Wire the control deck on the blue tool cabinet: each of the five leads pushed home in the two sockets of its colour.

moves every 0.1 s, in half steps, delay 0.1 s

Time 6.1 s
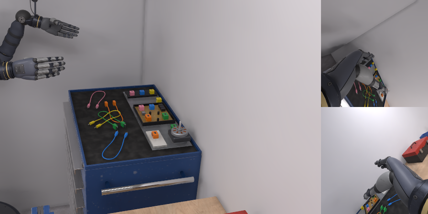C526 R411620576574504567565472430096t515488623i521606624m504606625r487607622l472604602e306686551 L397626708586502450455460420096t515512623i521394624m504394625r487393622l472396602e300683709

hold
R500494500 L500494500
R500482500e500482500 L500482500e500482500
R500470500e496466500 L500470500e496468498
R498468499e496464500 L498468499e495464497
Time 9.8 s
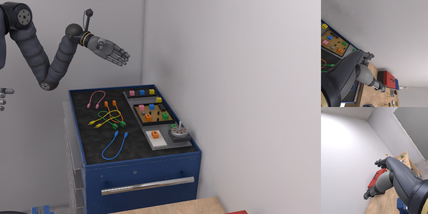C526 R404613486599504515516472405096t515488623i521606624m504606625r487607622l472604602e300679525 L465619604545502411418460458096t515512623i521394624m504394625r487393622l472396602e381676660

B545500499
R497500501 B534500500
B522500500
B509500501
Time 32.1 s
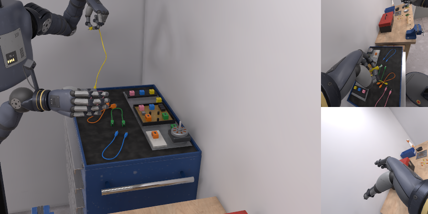C526 R463613497591504541540472413096t515488623i521606624m504606625r487607622l472604602e356679505 L436611648485596478420501561000t518465607i518445609m506455563r490457556l478458551e393628711

L538556552e467536489
L538558548505500496500
L539556542516500488500
L539554537527502480500
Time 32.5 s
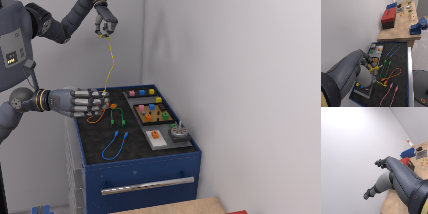C526 R463613497591504541540472413096t515488623i521606624m504606625r487607622l472604602e356679505 L445623660485597479420501561000t518465607i518445609m506455563r490457556l478458551e386636708

L540556535531502476500
L543556535532502474500
L546556536534504475500
L547556535534504475500
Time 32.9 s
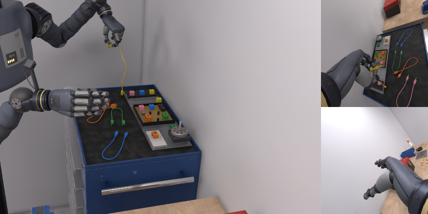C526 R463613497591504541540472413096t515488623i521606624m504606625r487607622l472604602e356679505 L455636669501600500422501562000t518465607i518445609m506455563r490457556l478458551e382640706

L550556534532504474500
L552554535533504472500
L553554533533502472500e473512490
L554554531533502472500
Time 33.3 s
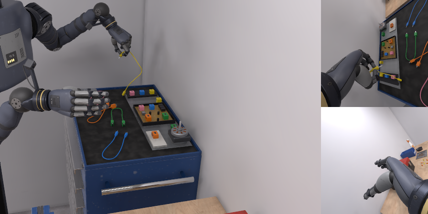C526 R463613497591504541540472413096t515488623i521606624m504606625r487607622l472604602e356679505 L466649678519595525424499564000t518465607i518445609m506455563r490457556l478458551e377644703

L555554532533504472500
L557554533531504471500
L558554531531504471500
L558554531531504471500
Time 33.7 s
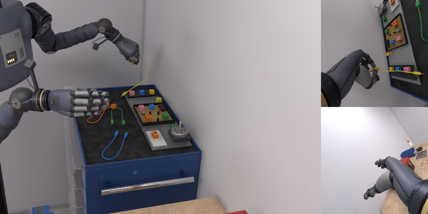C526 R463613497591504541540472413096t515488623i521606624m504606625r487607622l472604602e356679505 L479660687538580547425497566000t518465607i518445609m506455563r490457556l478458551e373647701

L558556531532504470500
L556558530532504470500
L554558527530504471500
L550558525528504474500
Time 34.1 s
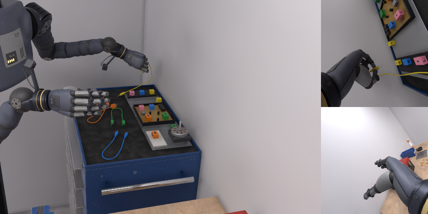C526 R463613497591504541540472413096t515488623i521606624m504606625r487607622l472604602e356679505 L492672695554556563426496567000t518465607i518445609m506455563r490457556l478458551e373654695

L541558520518502483500
L531556514507502490500
L519544508
L507532504
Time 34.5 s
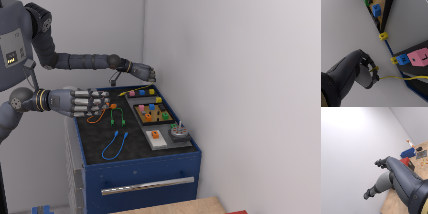C526 R463613497591504541540472413096t515488623i521606624m504606625r487607622l472604602e356679505 L502684700561539569427495568000t518465607i518445609m506455563r490457556l478458551e376662688

L504518502
L502510501
L500504500
L500502500
